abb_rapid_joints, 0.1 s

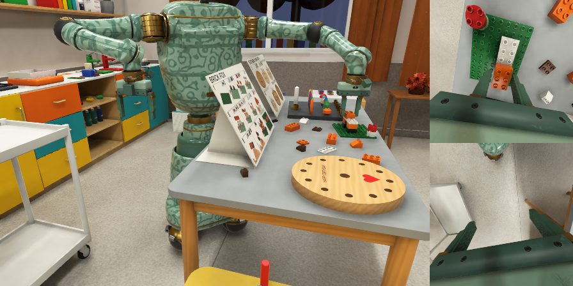R joints 111 91 -118 132 -129 92 -123, 334 -388 852, -1 0 -100, 68 74 0, 110. L joints 97 47 -109 64 -106 82 -44, 586 401 810, 0 0 -100, -61 -80 0, 40. Torso joints 264. Base. Camera 1338 -593 1110, -83 43 -35, 46 89 -1
T_ROB_R: MoveAbsJ [110.8,91.0,-118.2,131.6,-129.3,91.7,-122.6], vmax, fine, tool0;
T_ROB_R: g_MoveTo 110.0;
T_ROB_L: MoveAbsJ [96.7,47.0,-108.7,64.4,-106.4,82.2,-44.3], vmax, fine, tool0;
T_ROB_L: g_MoveTo 40.3;
Set_torso [264.3];
Set_base [0.0,0.0,0.0];

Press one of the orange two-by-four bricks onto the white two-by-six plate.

T_ROB_L: MoveAbsJ [99.1,48.0,-109.1,66.7,-107.0,84.3,-44.5], vmax, fine, tool0;
Set_base [-0.1,0.1,0.0];
